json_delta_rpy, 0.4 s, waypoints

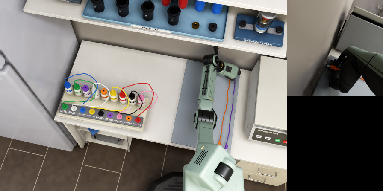R 787 -217 763, 25 -8 -97, -23 -97 2, 13, tips 22 34 128, 23 79 130, 8 53 89, -13 48 80. Base. Camera -177 210 2530, 41 4 -91, 6 -100 -2

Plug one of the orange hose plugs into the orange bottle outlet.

{"arm": {"position": {"x": -5.2, "y": 2.5, "z": 7.0}, "rotation": {"roll": 1.1, "pitch": 0.6, "yaw": -0.4}, "grip": 0.10, "thumb": {"thumb_x": 0.0, "thumb_y": -0.2, "thumb_z": 0.0}, "index": {"index_x": 0.2, "index_y": -1.5, "index_z": 0.5}, "middle": {"middle_x": 0.0, "middle_y": 0.0, "middle_z": 0.1}, "ring": {"ring_x": 0.0, "ring_y": 0.3, "ring_z": 0.4}}, "base": {"forward": -0.1, "left": 0.0, "turn_left": 0.0}}
